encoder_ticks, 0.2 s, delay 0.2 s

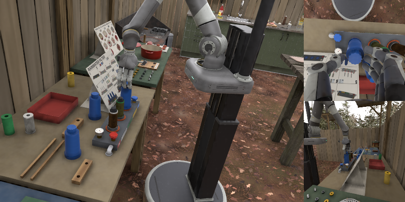R joints 43 32 30 125 -41 36 -68, 475 -120 212, 0 0 -100, 33 94 0, 56, tips 0 -41 176, 30 37 178, 0 39 178, -30 38 178. Torso joints 932. Base. Camera 595 1159 813, -19 -86 -48, -98 15 12
2532,2408,2389,3469,1587,2454,1270,56,0,-41,176,30,37,178,0,39,178,-30,38,178,932,0,0,2048

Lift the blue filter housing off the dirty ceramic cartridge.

2419,2382,2262,3471,1725,2423,1724,56,0,-40,176,30,38,178,0,38,178,-30,38,178,932,0,0,2048
